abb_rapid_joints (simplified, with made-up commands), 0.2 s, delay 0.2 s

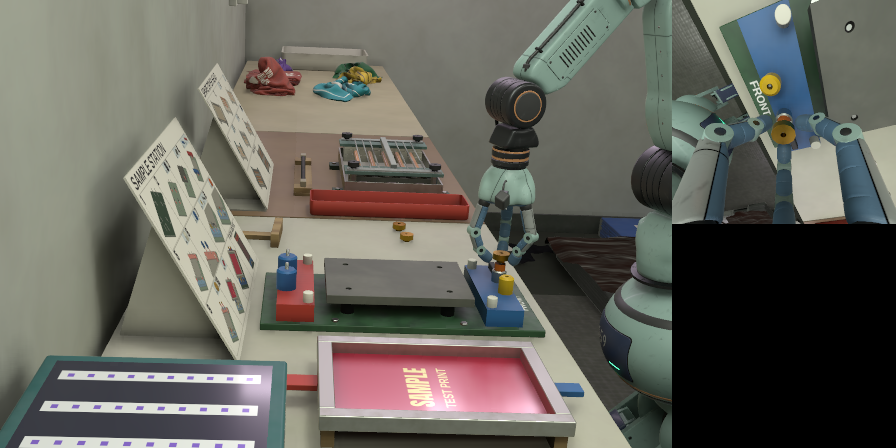R joints -15 -5 133 -4 43 66, 279 80 90, -1 0 -100, 67 -74 -1, 31, tips 0 -24 147, 21 11 146, -20 12 146. Torso joints 208. Base. Camera 628 1444 561, -5 -95 -30, -100 4 5
MoveAbsJ [-15.5,-5.1,133.1,-3.6,42.9,65.8], v10, fine, tool0;
g_MoveTo 31.5;
Set_thumb [0.0,-23.9,146.8];
Set_index [20.8,11.4,146.2];
Set_middle [-20.3,12.1,146.2];
Set_torso [208.1];
Set_base [0.0,0.0,0.0];

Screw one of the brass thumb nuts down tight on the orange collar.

MoveAbsJ [-15.5,-5.3,133.3,-3.7,42.7,13.3], v10, fine, tool0;
g_MoveTo 31.2;
Set_index [20.6,11.2,146.1];
Set_middle [-20.4,11.3,146.1];
Set_base [0.0,0.1,0.0];
